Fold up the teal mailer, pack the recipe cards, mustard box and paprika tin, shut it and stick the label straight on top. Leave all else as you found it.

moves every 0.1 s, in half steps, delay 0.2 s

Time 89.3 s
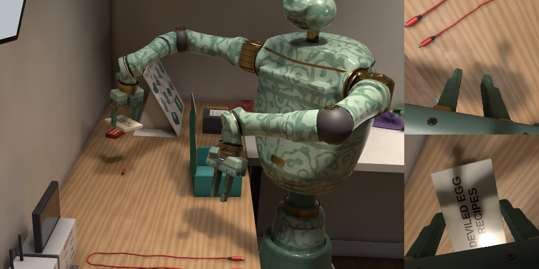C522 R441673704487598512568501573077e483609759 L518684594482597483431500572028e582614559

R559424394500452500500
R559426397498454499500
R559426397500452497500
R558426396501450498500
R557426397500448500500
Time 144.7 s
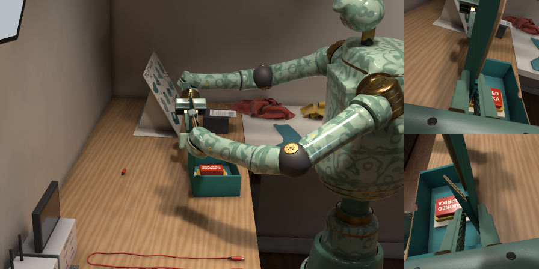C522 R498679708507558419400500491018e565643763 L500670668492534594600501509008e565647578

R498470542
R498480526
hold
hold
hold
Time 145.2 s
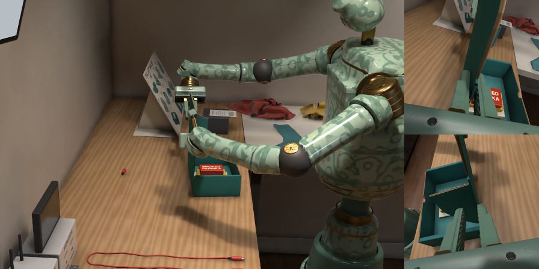C522 R497672717507557418400500491018e565640766 L500670668492534594600501509008e565647578

hold
hold
hold
R503498500
hold
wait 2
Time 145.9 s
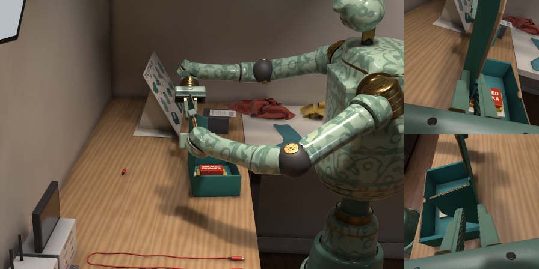C522 R497672717507557418400500491018e565640767 L500670668492534594600501509008e565647578

R524482511514502508500 L513502500499500512500
R547466524529504515500 L526502500497500523500
R567456531538506519492 L534504501496500532500
R574454529541508522500 L537506501496500535500
R577458514544508521484 L537508501498502536500
R583464494544506521500 L536510502496502538500
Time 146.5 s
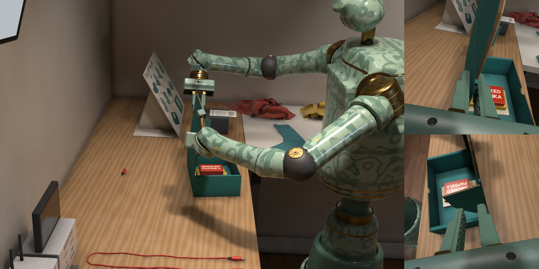C522 R507666721498574432401491494010e577636784 L504671669485534593598518509008e570650572

R582474472541506519500 L536512502496502538500
R580484458538506517500 L536514502496502538500e530518480
R577490446537504518500 L536516502498502539500e532520482
R570492438537504518500 L533516503499502537500
R557498426527504514500 L533520503499502537500
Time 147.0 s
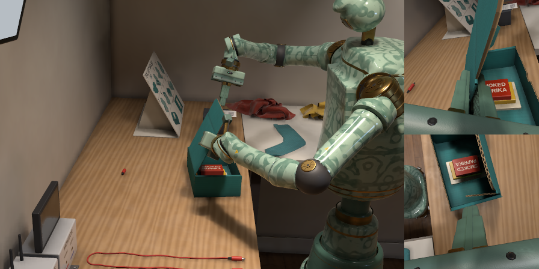C522 R528659716479591464403475494000e581627790 L513674669474530592586551508008e578654566

R537506412514502505500 L530520503498502536500
R522514406504500501500 L529524502496502538500
R513516401 L528526504498502539500
R510516399 L524522506497502530500
R508516398 L515512507498502516500
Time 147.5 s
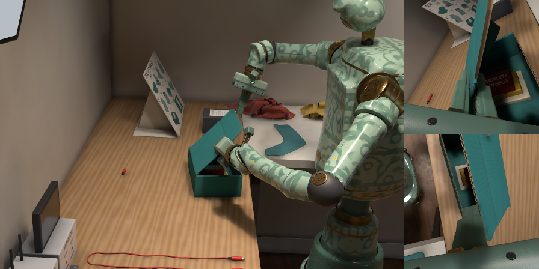C522 R539661695471594481405469491000e565624773 L520680669465522591564577506008e588663565

R508522421
R508536461
R506548492
R503552502
R503554502
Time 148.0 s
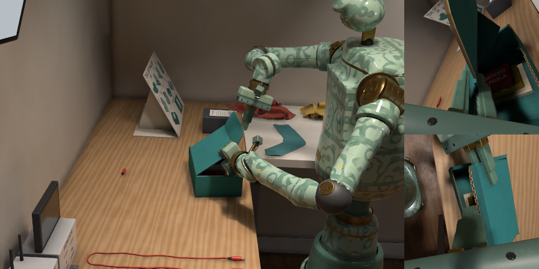C522 R542668677471594481405469491000e558628759 L522682670463520591556583505008e590665565

R503556502
R500562503
R496566505
R485564503e519552502
R467556500
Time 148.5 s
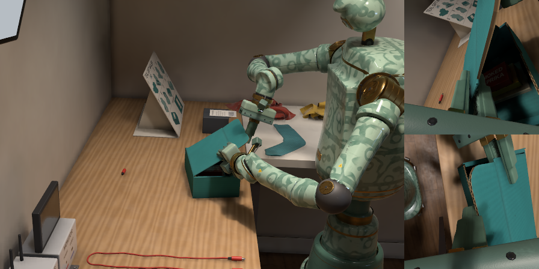C522 R545680677471594480405469491000e561637760 L520683668459521589554584505008e590665565

R451542498
R440526496 L529498518
R442514496 L537510518498514509500
R460510497 L545524520496514522500
R477504497 L550538521495514529500
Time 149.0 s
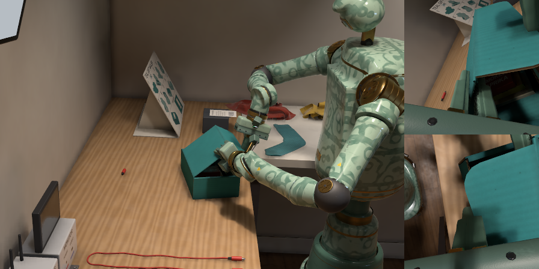C522 R539693677473594481405471490000e563645759 L519680668458519589555583509009e590665564

R487490497 L544546519492512530500
R492478497 L535552514489508527500
R498478499 L522544507490504525500
R502488501 L516526505495504519500
L512516504497504510500
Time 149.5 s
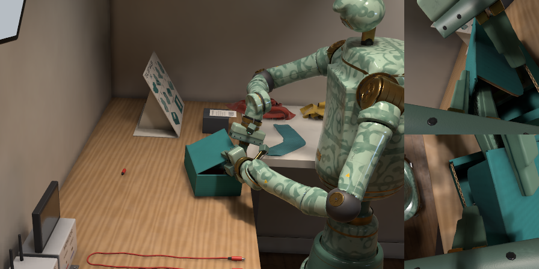C522 R538696677473594481405471490000e564646758 L525686670458511590535593505008e602677571

R496492502
hold
hold
R509452502
R516414505
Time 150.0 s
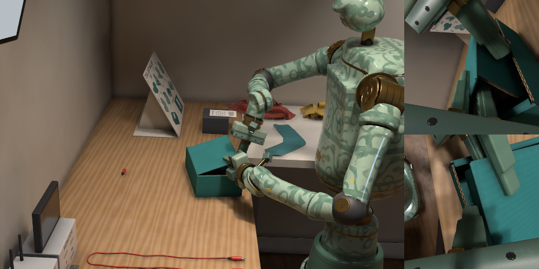C522 R538696677472594481405470491000e564647759 L526689670458510590529596503008e604679573

R499412522
R478442536
R459478537506502492500
R454510527511502486500 L502498501
R451524521513502483500 L501496498
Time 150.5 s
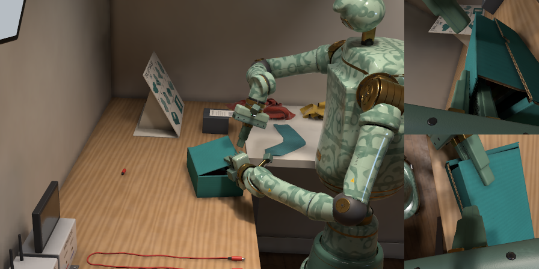C522 R537680681472594480405469491000e562636763 L526689670459510591529596503008e604679573

R458526518512504484500 L502492491500500500514
R479532514509502489500 L510488475
R501536506 L520490457
R509526502 L525492448
L522488446
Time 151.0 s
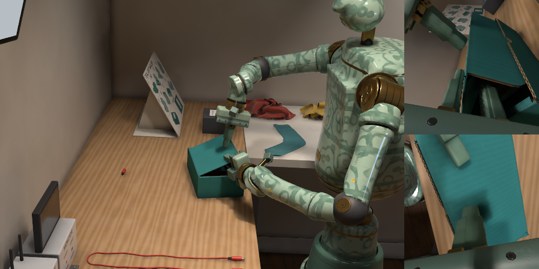C522 R528687686484598490402483491000e561637759 L528688667459510590530595503022e607677569

L518480441
R502504501 L516474437e529474456
R504514501 L513466431e527466452
R507526500 L508462433e523466457
R507532500 L505474458e514478475
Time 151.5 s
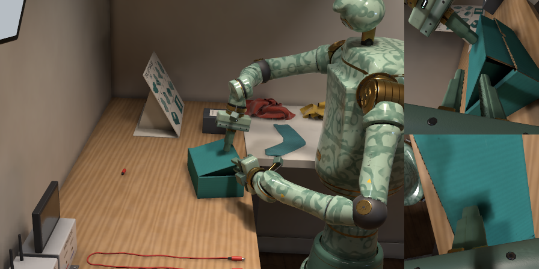C522 R529690686484598490402483491000e561638760 L533684651459510590529596502022e615671558

R506534502 Le505494494
R504534501
R503530502
R502518501
hold
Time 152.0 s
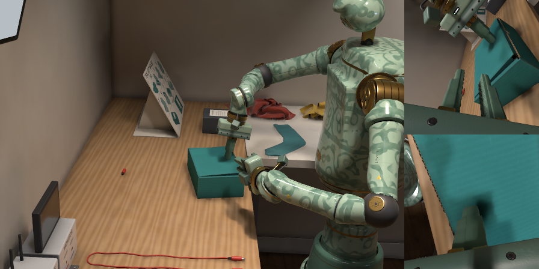C522 R530698686484598490402483491000e563643760 L534679644459510591529596503022e617668554

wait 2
R502504501
R502502501
R500474513
R499444524500502500500 L499500502498500499500
R498442539501504506500 L495500506495496491500
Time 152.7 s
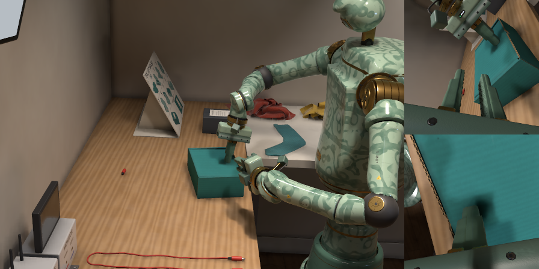C522 R530698687484598490402483491000e563643761 L534679644459510591529596503022e617668554

R499464547503506510500e515484539 L490502510490490480500
R498476552504506511500 L486504512487488475500
R498478552504506511510 L486504512485486473500e424416461
R499480550503506510507 L488504509487486475500e431424472
R501482548503506510500 L490502507490488477500e456460491
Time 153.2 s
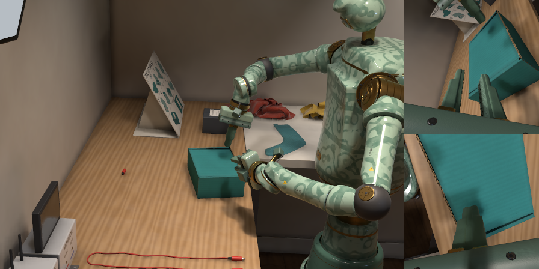C522 R530688699476597493403475495009e567637771 L531680647455525586545589497022e605656548

R502484547504506508500 L488502509490488477500e483506512
R502484547504506508500 L487502510490488477500e491526521
R501486548504506511500 L488504509488488476500
R500490563506508515505 L482504514486484469497
R499496593510508523500 L473506522480478457500
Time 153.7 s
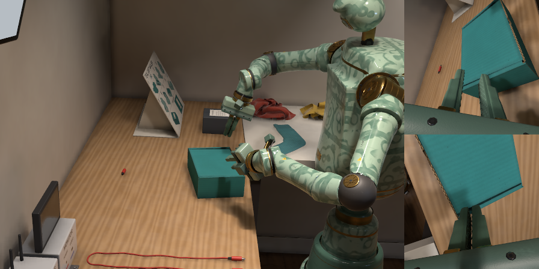C522 R530684711467594497406467499004e573634781 L528681649454542578563578495022e598654550

R500502618511508531503 L467508530475472448500
R501512630513508535500 L466508532473470444500
R502518628513506535503 L467508530472470441497
R502520625516506535500 L469508527472472441500
R508516625512506534500 L470508525471472442500
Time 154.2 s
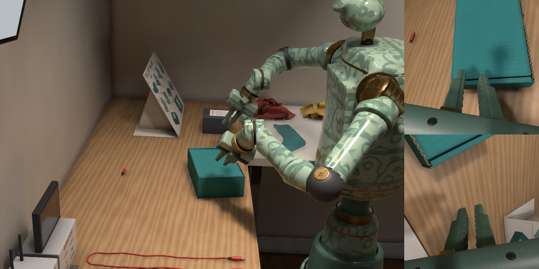C522 R530686741443582509418443501014e595632798 L520683657466576556591540501016e577654566

R520508624504508534500 L470508525471472442500
R536498621497508530505 L476504522475476453497
R546492617490508525500 L489500511487488475500
R553486612487506523500
R554484610486506522500
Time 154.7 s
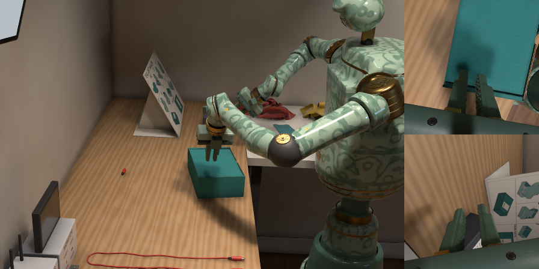C522 R536688773424563516437423506019e624619808 L513685663494594534599500516013e559643587

R554486613486506522505e586438493
R549488616486506522500
R537490602491500518511
R521494577501488511500
R506498558511480506500e532518494
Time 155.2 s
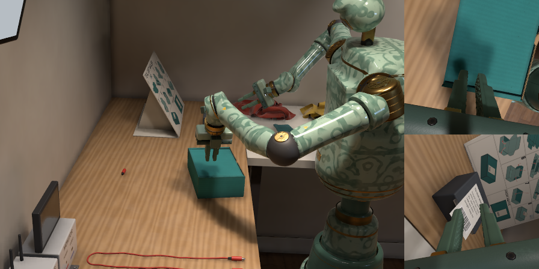C522 R549684802414550513453414518035e645605807 L513685663494594534599500516013e559643586

R501500551514478501500
R501500551514480501500
R502500534510486500500
R501500511
hold
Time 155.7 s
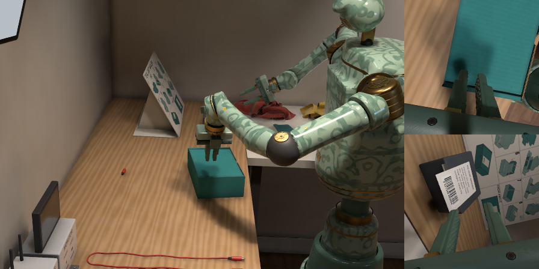C522 R550684815412547503453412502035e650609806 L514685663494594534599500516013e559643586

hold
hold
hold
R503520487
R502544474
R496552472500502500500
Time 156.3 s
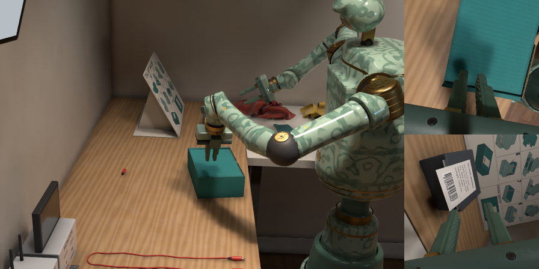C522 R550685815412547503453412502035e650609806 L513685663494594534599500516013e559643586

R488548476
R475534483
R465520493
R460512499
R462506501502500501465
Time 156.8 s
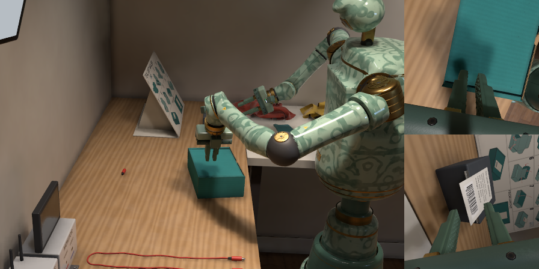C522 R547696809412547504453412502035e639614808 L513685663494594534599500516013e559643586

R476500502
R492494501
hold
hold
hold
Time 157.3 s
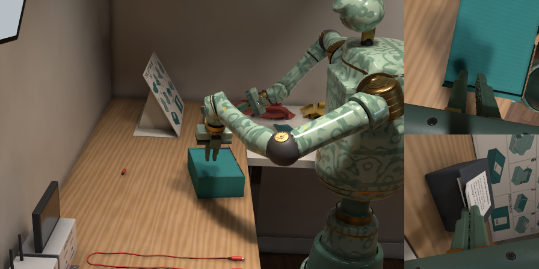C522 R540697810412546504454411502000e635616809 L513685663494594534599500516013e559643586

hold
hold
R506478499
R510454500
R521426499
R523408493500500500500
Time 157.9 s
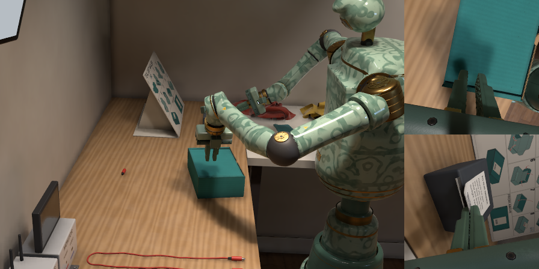C522 R541694810412547504453412502000e639614808 L513685663494594534599500516013e559643586

R501416460500498500500
R469442423500494500500
R446472400500494500500
R437492391500494500500
R443500388500494500500
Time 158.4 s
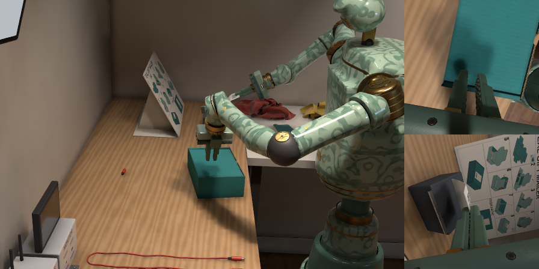C522 R540676799412547502453412501000e642605807 L514685663494594534599500516013e559643586

R454500383499494502500
R464498379499494502500
R471498377500496500500
R477498376500496500500
R481498374500496500500
